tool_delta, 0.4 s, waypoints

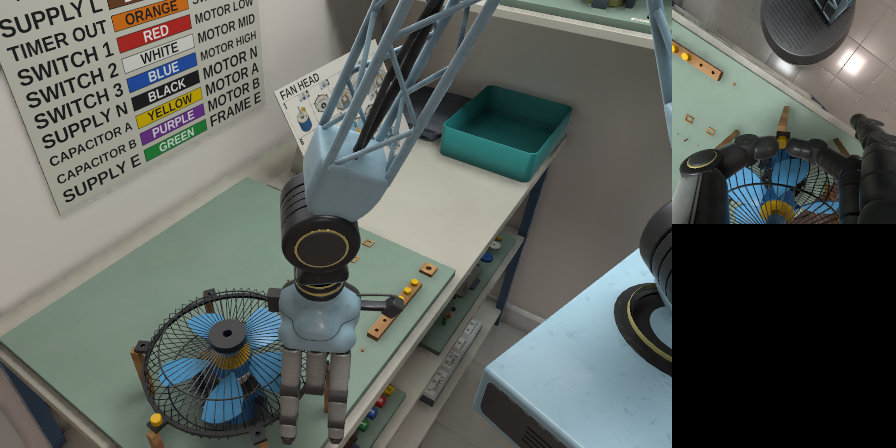R -10 620 458, 1 100 9, -9 9 -99, 8, tips 0 -18 157, 30 95 176, 0 13 159, -30 103 174. Base. Camera 763, 1 63 78, 100 -2 0

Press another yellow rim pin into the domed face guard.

R500501503500500500518t500491501i500519489m500509501r500512492 B500500500
